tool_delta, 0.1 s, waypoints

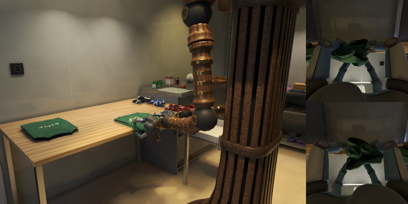R 36 511 1578, -67 35 65, -67 -66 -34, 84, tips 0 -53 178, 50 0 177, 0 50 177, -50 0 178. L -90 512 1448, -67 35 65, -31 66 -68, 80, tips 0 52 177, 48 0 177, 0 -47 177, -48 0 177. Base. Camera 1319, 0 22 98, 100 0 0

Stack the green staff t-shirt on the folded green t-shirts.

R500500500500500500497t500499501i505500501m500504501r495500501 L500500500499501500507t500502502i507500502m500493502r493500502 B500500500
